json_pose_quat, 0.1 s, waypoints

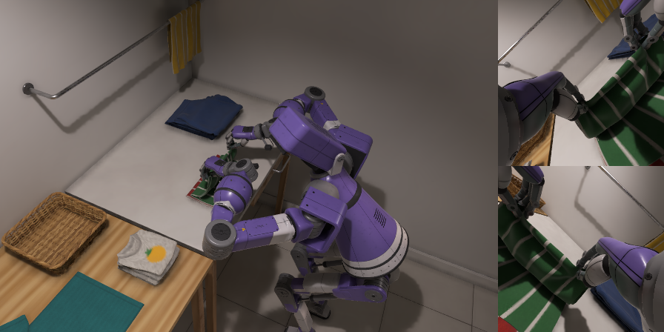R 526 -102 940, 42 0 -91, 88 27 40, 0, tips 17 48 121, 25 57 126, 4 55 125, -13 50 121. L 527 93 940, 41 1 -91, -88 26 -40, 0, tips 21 -47 122, 22 -60 127, 4 -47 122, -13 -49 122. Base. Camera -20 1036 2032, 27 -67 -69, -90 -42 5
{"right": {"position": [0.526, -0.102, 0.940], "rotation": [0.170, 0.592, 0.777, 0.130], "gripper": 0.000, "thumb": [0.017, 0.048, 0.121], "index": [0.025, 0.057, 0.126], "middle": [0.004, 0.055, 0.125], "ring": [-0.013, 0.050, 0.121]}, "left": {"position": [0.527, 0.093, 0.940], "rotation": [0.170, -0.594, 0.776, -0.127], "gripper": 0.000, "thumb": [0.021, -0.047, 0.122], "index": [0.022, -0.060, 0.127], "middle": [0.004, -0.047, 0.122], "ring": [-0.013, -0.049, 0.122]}, "base": [0.000, 0.000, 0.000]}

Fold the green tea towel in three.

{"right": {"position": [0.511, -0.102, 0.926], "rotation": [0.150, 0.590, 0.785, 0.111], "thumb": [0.019, 0.071, 0.108], "index": [0.019, 0.036, 0.116], "middle": [0.005, 0.046, 0.120]}, "left": {"position": [0.512, 0.093, 0.925], "rotation": [0.150, -0.589, 0.786, -0.111], "thumb": [0.020, -0.073, 0.106], "index": [0.019, -0.035, 0.115], "middle": [0.004, -0.044, 0.120]}}
